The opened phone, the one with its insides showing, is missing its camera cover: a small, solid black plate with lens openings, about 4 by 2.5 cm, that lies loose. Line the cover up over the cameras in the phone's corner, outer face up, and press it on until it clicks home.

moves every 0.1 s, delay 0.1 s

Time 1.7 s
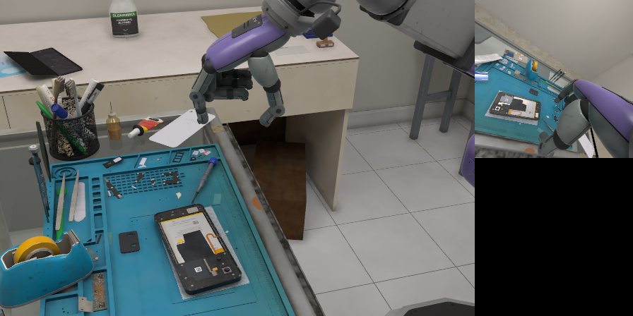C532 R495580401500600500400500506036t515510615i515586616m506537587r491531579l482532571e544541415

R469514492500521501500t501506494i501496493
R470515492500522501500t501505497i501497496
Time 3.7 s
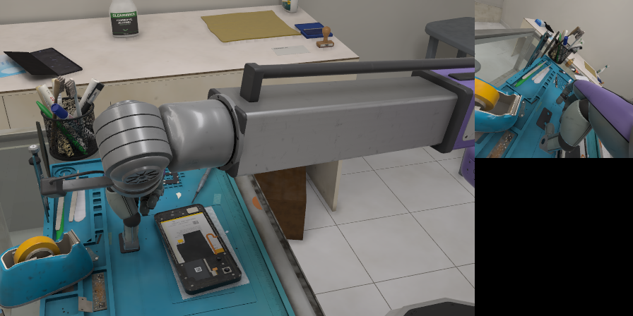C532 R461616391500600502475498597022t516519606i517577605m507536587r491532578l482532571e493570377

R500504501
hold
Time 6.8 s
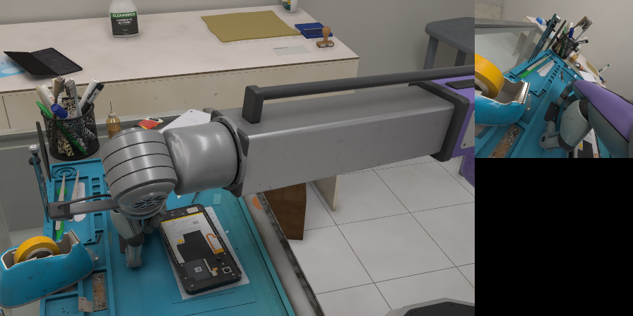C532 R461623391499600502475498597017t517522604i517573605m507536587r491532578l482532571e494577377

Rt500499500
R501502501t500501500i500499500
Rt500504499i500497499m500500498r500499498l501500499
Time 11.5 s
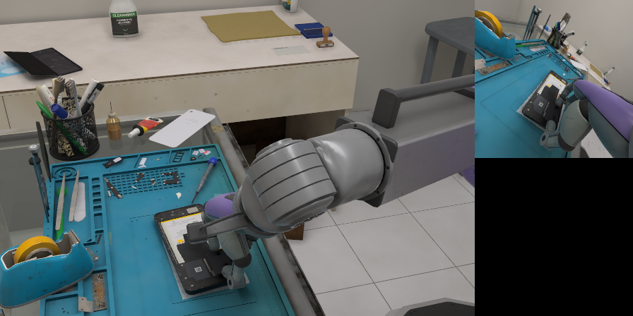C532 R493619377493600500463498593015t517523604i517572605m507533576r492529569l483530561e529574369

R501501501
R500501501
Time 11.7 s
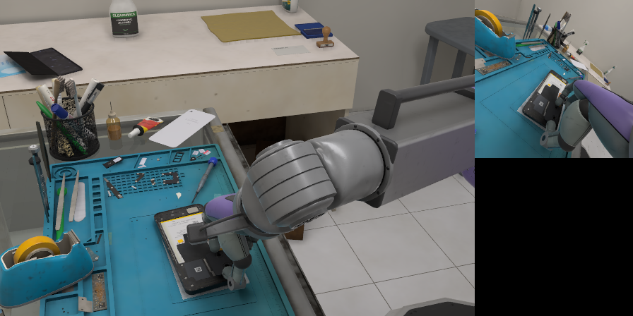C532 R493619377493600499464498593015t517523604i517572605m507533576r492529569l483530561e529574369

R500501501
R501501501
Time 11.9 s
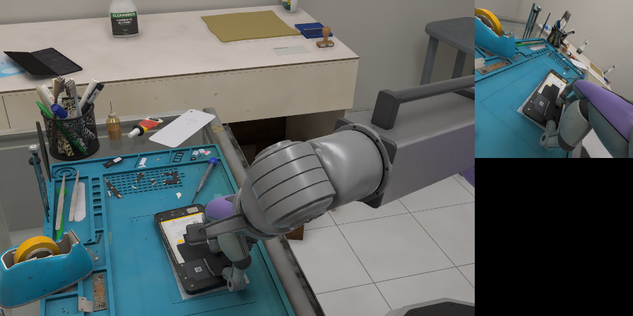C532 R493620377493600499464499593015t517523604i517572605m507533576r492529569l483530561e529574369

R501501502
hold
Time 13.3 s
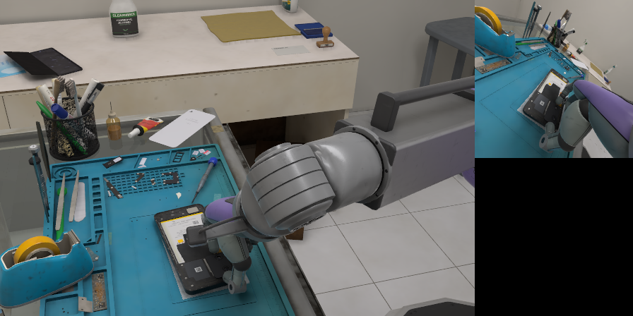C532 R493620377493600499464499593020t517519606i517576605m507533576r492529569l483530561e529575369

Rl500501502
R501498501t499499501l500501502
R501497501m500500501
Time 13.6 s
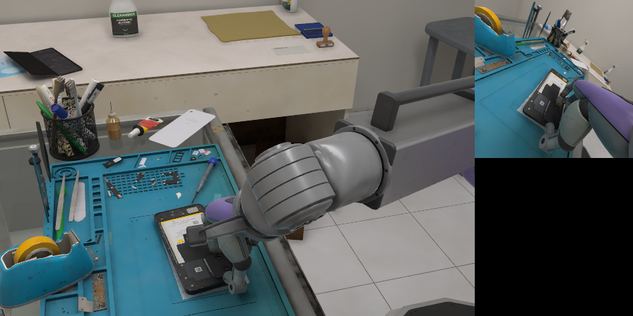C532 R493620377493600499464499593021t517519606i517576605m507534578r492530572l483531563e529575369

R500495501t499500500i499500500m500500502
R501494498m500501504r499500503l500500504
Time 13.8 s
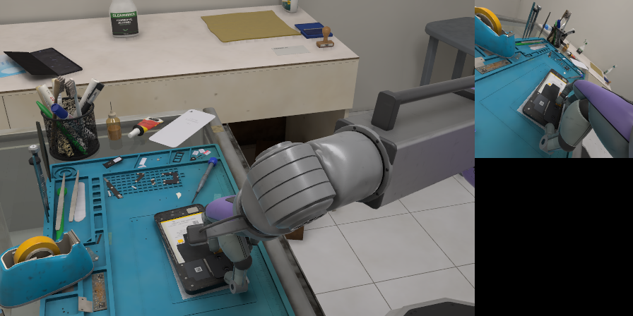C532 R493620377493600499464499593021t516518606i517576605m507534579r492530572l482531564e529575369

R504495493500500498500t500501499m500502506r499501503l500500504
R506497488501500496500r499501503l500500504
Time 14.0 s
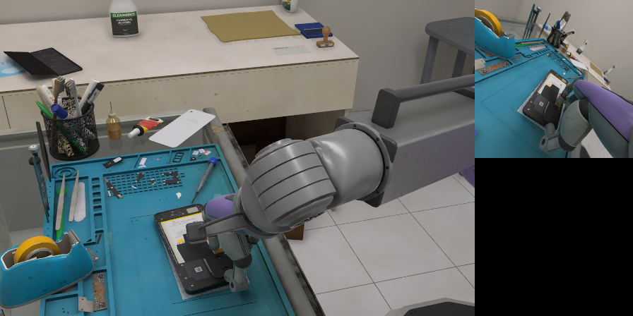C532 R493619376494600499464499593021t516519606i516576605m507534581r492530574l482531566e529574369

R507499486501500495500m500502504r500501503l500501502
R506500488501500496500l500501502
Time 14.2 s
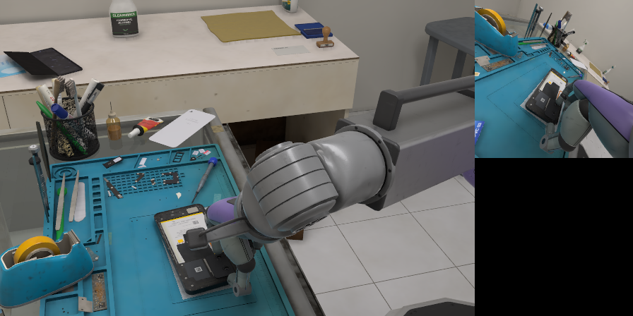C532 R495619373497600500464499593021t516520606i516576605m507536585r491531577l482531568e528573365

Rl500501502
R502499499l500501502
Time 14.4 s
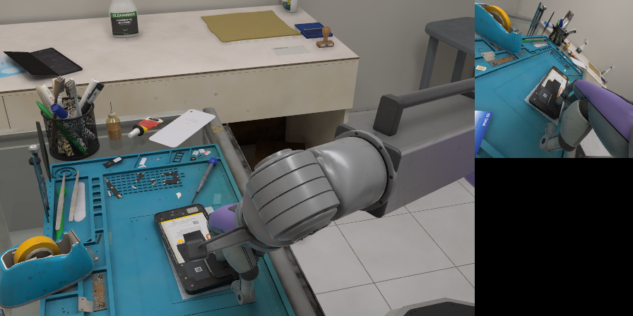C532 R496619371499600501464499593022t516520606i516576605m507536586r492531578l482532569e528573363

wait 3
R501501501
R501504501
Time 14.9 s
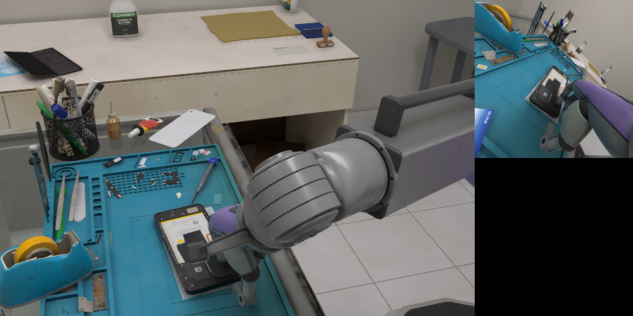C532 R496619371499600500464499593022t516520606i516576605m507536586r492531578l482532570e528573363

R501506501501500499500
R500505501
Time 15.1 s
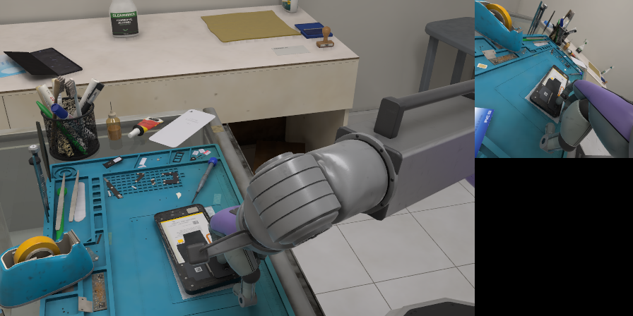C532 R496620371499600500464499593022t516520606i516576605m507536586r492531578l482532570e528574363

R500505500i500501501
hold
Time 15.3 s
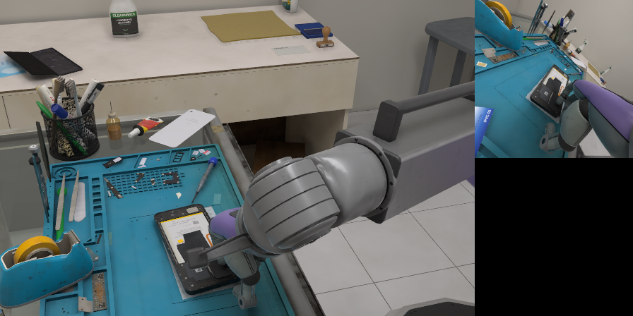C532 R496620371500600502464498593021t516520606i517576604m507536586r492531578l482532570e528574362

hold
R500504501i500502502
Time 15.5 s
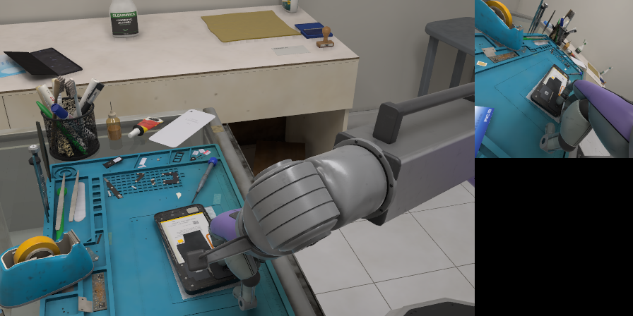C532 R496620371500600502464498593022t516520606i517576604m507536586r492531578l482532570e528575362

hold
hold
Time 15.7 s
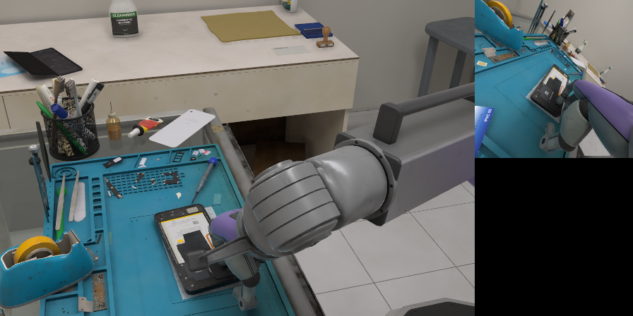C532 R496621371499600502464498593022t516520606i517576604m507536586r492531578l482532570e528575362

Ri499502502
Ri499502503
R500496501499499500500
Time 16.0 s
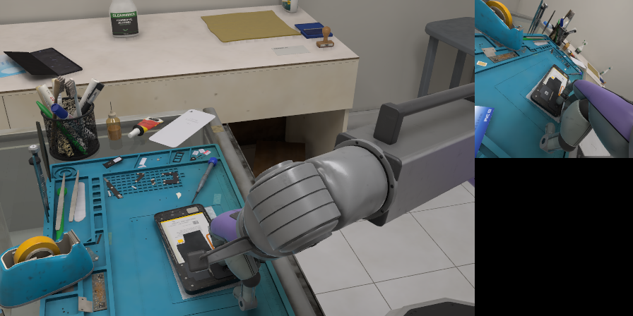C532 R496621371499600502464498593022t516520606i517576604m507536586r492531578l482532570e528575362

R500488501499498500500
R501475499499496499500
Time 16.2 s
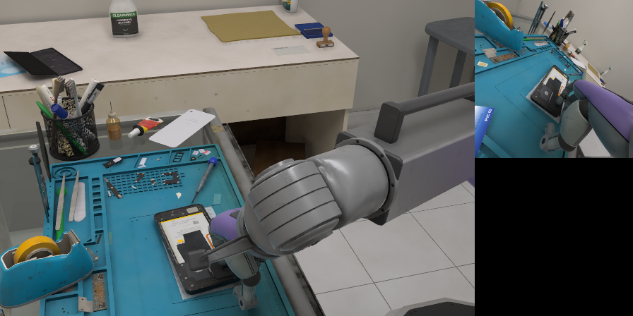C532 R496620371499600502463498593022t516520606i516577606m507536586r492531578l482532570e528574362

R503457496499491499500i500499499
R504449493499488500500
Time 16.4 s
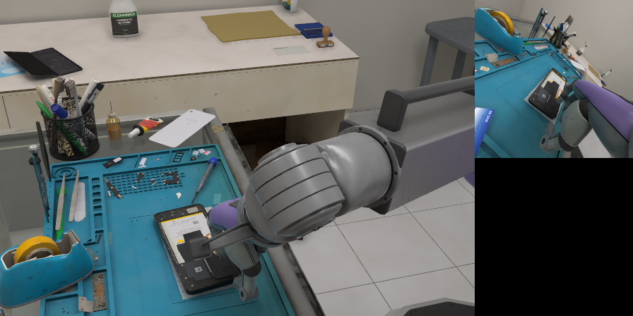C532 R496612370500600501458499591023t516520606i516578607m507536586r492531578l482532570e530567362

R505454492500488500500
R504467493500490500500i500500499
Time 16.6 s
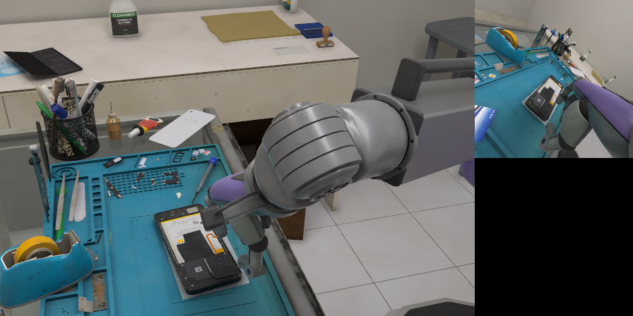C532 R497602368500600501451499587022t516520606i516577606m507536586r492531578l482532570e532559362

R503480494500493500500
R502490497
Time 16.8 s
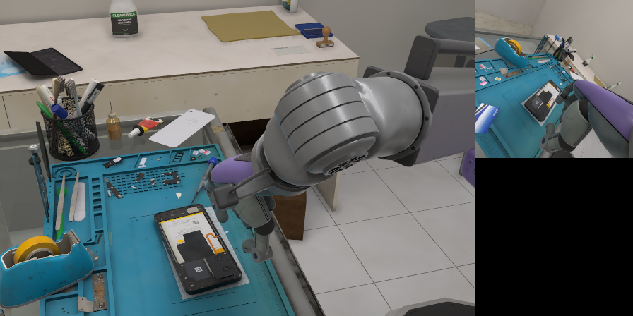C532 R498598367500600501446499584022t516520606i516577605m507536586r492531578l482532570e533555361

R501495499
hold
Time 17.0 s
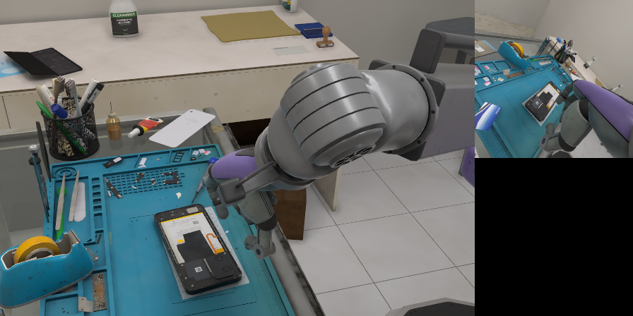C532 R498597366500600501446499584022t516520606i516577605m507536586r492531578l482532570e534554361

R501499501
hold
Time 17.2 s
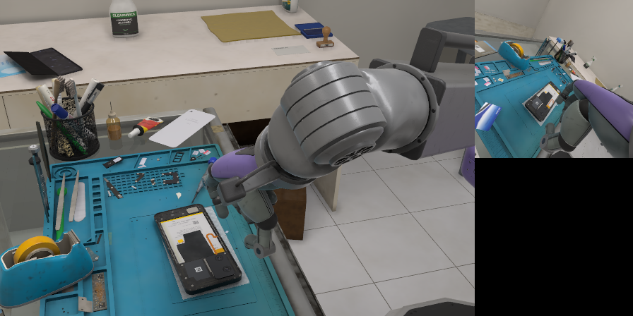C532 R498597366500600501446499584022t516520606i516577605m507536586r492531578l482532570e534554361

hold
hold
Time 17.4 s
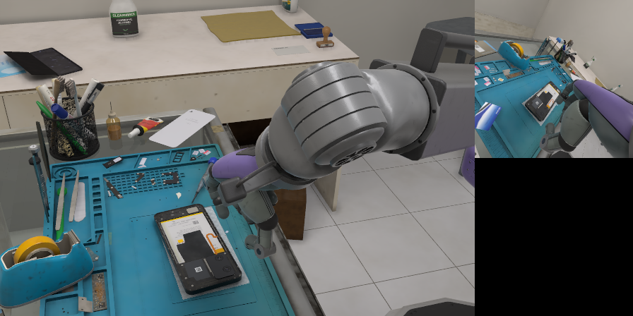C532 R498597366500600501446499584022t516520606i516577605m507536586r492531578l482532570e534554361

hold
hold
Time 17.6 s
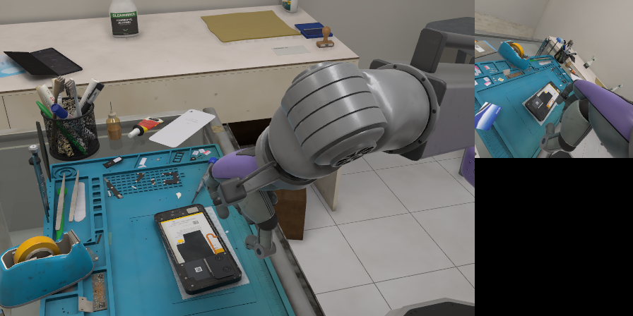C532 R498597366500600501446499584022t516520606i516577605m507536586r492531578l482532570e534554361

hold
hold
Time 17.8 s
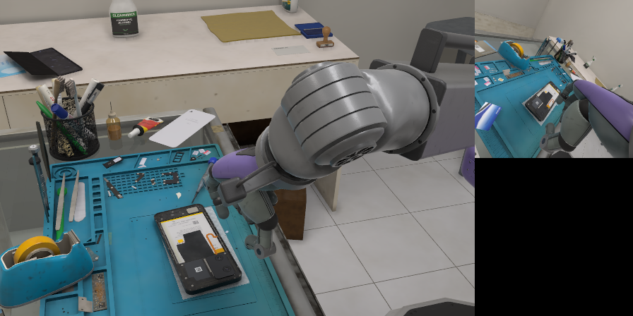C532 R498597366500600501446499584022t516520606i516577605m507536586r492531578l482532570e534554361

done
